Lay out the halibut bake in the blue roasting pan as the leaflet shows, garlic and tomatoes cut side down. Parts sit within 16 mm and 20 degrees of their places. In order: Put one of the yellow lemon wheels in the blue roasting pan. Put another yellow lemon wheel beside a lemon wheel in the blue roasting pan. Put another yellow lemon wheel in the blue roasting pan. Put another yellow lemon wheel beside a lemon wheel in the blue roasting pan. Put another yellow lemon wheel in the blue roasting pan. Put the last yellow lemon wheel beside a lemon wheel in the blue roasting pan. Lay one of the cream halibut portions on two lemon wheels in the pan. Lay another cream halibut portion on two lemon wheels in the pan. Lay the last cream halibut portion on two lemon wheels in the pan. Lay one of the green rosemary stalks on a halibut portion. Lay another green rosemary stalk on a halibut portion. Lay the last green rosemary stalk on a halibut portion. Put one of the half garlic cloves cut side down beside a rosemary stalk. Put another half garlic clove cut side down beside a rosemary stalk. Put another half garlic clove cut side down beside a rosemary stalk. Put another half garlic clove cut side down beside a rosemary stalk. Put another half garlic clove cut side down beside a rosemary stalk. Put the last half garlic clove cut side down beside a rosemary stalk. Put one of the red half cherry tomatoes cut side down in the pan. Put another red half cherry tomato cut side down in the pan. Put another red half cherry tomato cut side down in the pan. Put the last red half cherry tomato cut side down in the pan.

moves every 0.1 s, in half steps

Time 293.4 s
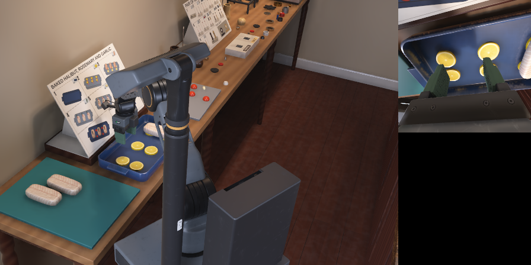C534 R444753613500600500541500591063e482664548

R433498415
R431500414
R431500414
R431500414
R433498415
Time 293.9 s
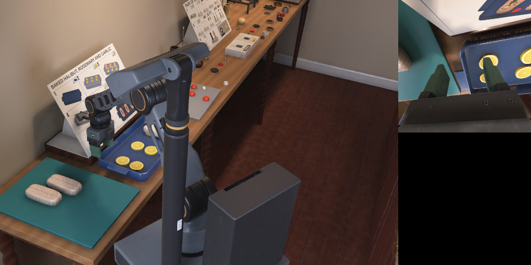C534 R426753591500600500541500591063e476660538

R433500415
R433502415
R431502414
R430504416500498500500
R434512421
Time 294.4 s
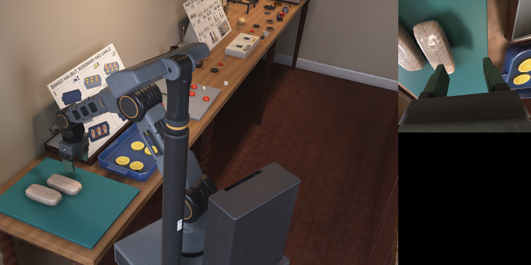C534 R407753569500600500541499591063e468661529

R452526439
R470534461
R487524485
R496508496
R502500501499500502500
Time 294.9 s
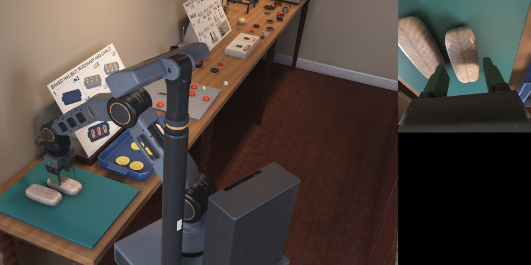C534 R399759560501600500540499592063e463663527

R502500501
hold
R500504500
R502524501503500508500
R504544500505498513500
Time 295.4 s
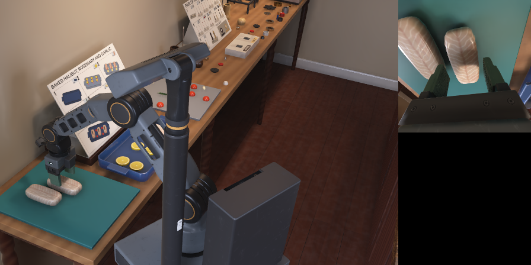C534 R400761560498600501540500592063e463663527

R504544500
R503532499503500504500
R500516500
hold
hold
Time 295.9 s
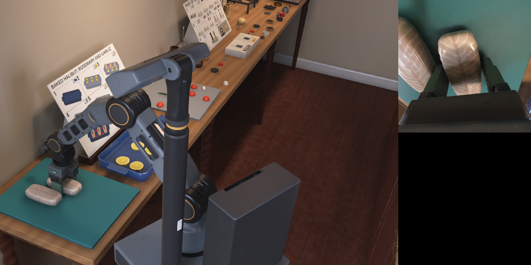C534 R400768560494600503540500592063e462665527

R500500500500500500482
hold
hold
hold
hold
hold
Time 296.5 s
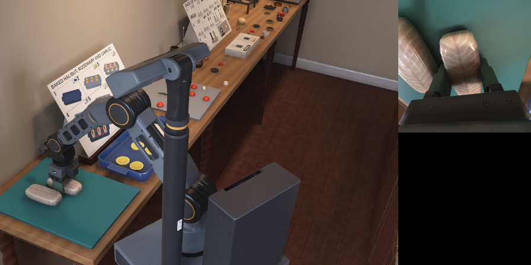C534 R400768560494600503540500592051e462665527

hold
hold
R500470500500500500491
R505442503
R530426517
R559434529
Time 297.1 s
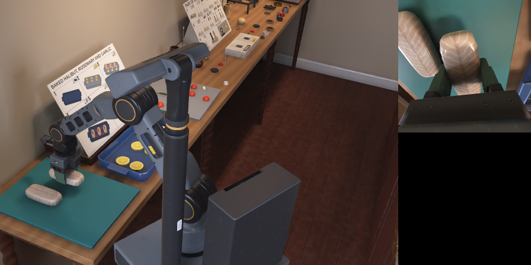C534 R404757562493600503540500592051e467660526

R582458543
R592482552
R592496563
R587498572
R581498580
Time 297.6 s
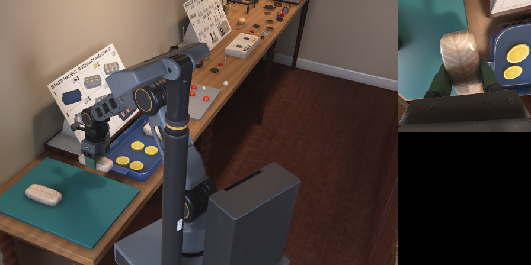C534 R427753577493600503540500592050e480654528

R576500585500502500500
R570500588
R568500592
R566500593
R565502595
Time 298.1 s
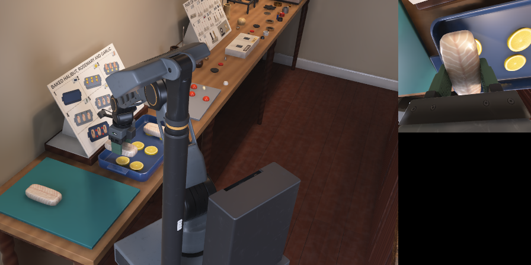C534 R446753600493600502540501591050e486656537

R562504595
R562508595
R560522590501502498500
R556538581
R536554553
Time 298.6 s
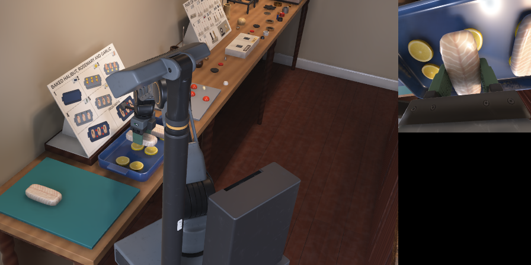C534 R462759622494600502541500591050e490664551

R516560526
R504548506
R500530500500500500516
R500512500
hold
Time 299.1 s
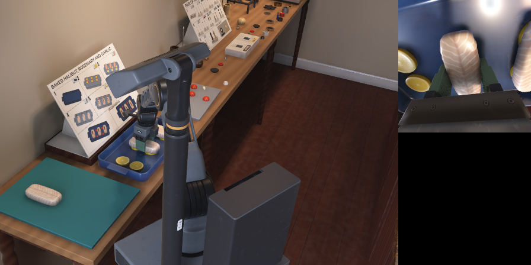C534 R463768624494600503541500591050e489669557

hold
R500500500
hold
hold
hold
R498472499
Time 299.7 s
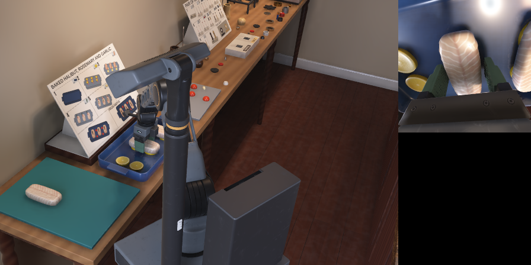C534 R463768624494600503541500591066e489669557

R494442495500500500506
R474432471
R450442444
R431462428499498497500
R425480421
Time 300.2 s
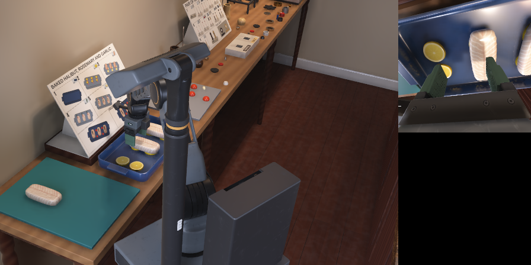C534 R453754614494600503541500591072e488661547

R424494418499498497500
R423498417498498499500
R423498417498498499500
R421500416498498499500
R421500416498498499500
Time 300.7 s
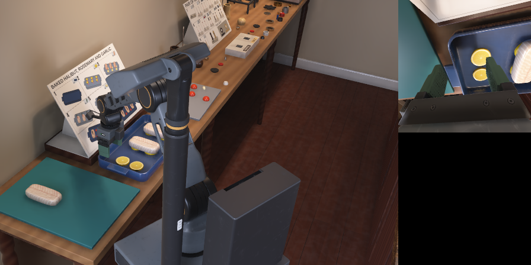C534 R433753593496600502539500592072e480658537

R423500417498498499500
R423500417499498497500
R423500417
R421500416498498499500
R423500417
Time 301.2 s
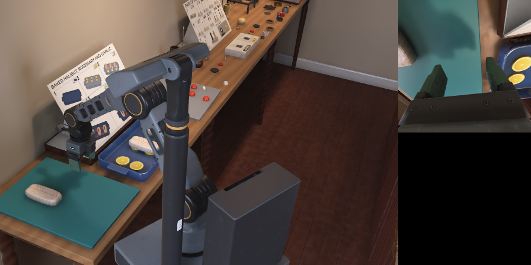C534 R412753572498600502538499593072e472658529

R423500417498500499500
R422502419498500499500
R422506419498498499500
R427512422498498499500
R443524439498498499500
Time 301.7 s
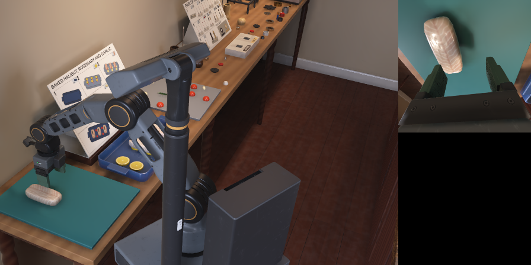C534 R391754550500600500537500593072e461664522

R465534463
R484526483
R494510495500500500500
R500500500
hold
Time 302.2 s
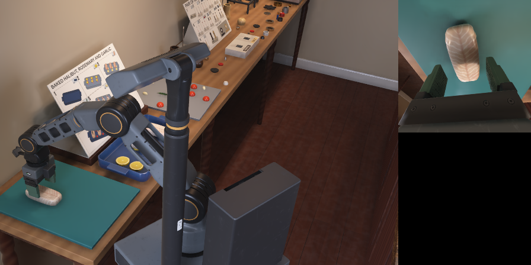C534 R386759545500600500537500593072e456667521

hold
hold
R499524502
R498546504
R501548503
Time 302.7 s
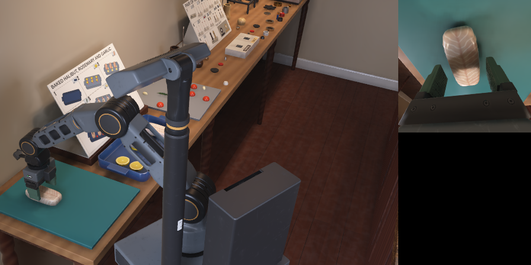C534 R386763546500600500537500593072e454669522

R502532501
R500516500
hold
R500500500
R503498499500502500473
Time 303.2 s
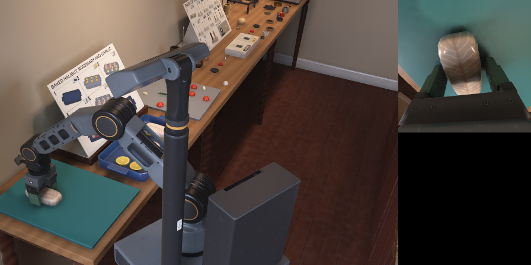C534 R386768546500600500537500593072e453671522

hold
hold
hold
hold
hold
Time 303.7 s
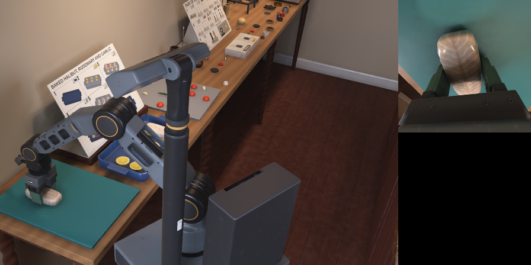C534 R387768546500600500537500593054e453671522

hold
hold
hold
hold
R499468502500500500490
R506440505
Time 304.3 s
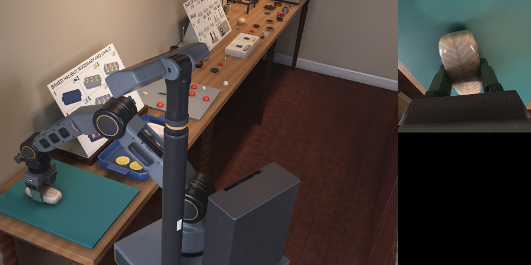C534 R386764546500600500537500593051e454670522

R531426522
R565438541
R585460558
R594480562500502500500
R595494565
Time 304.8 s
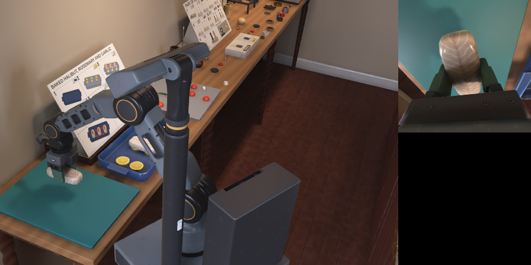C534 R405753558499600500538500592050e468659523

R596498568
R596500572500502500500
R592500575
R588500579501502498500
R585500580501502498500
